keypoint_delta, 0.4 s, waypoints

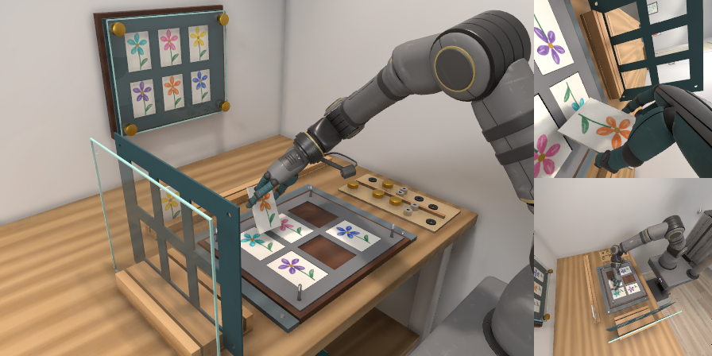R 3 421 736, -45 87 21, -66 -17 -73, 40, tips 12 3 105, 13 75 105, 5 37 55. Base. Camera 511, 1 45 89, 100 -2 0

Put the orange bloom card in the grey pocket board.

R531502498574526414590533439t500512500i500489500m500501498 B500500500
